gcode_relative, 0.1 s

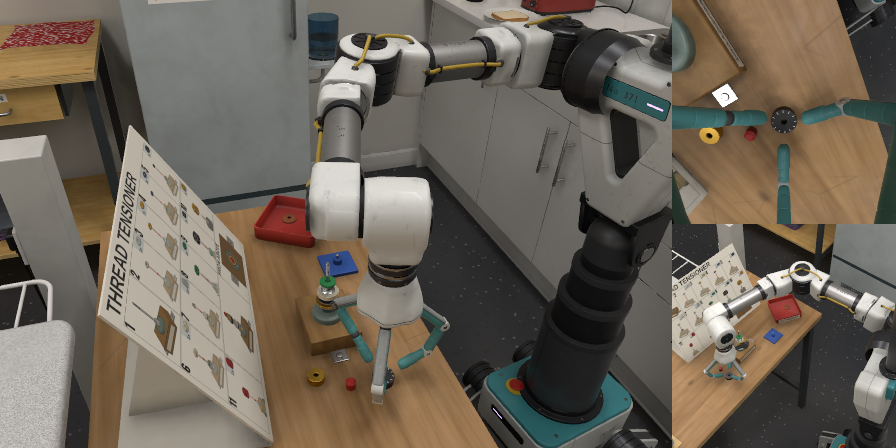R 577 94 2, 0 0 -100, -37 93 0, 41, tips 0 -27 168, 24 14 168, -23 13 167. Camera 867 518 640, -36 -73 -58, -90 44 1

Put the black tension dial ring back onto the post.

G91 G1 X0.0 Y0.0 Z0.0 A0.0 B0.0 C0.0 S41.6
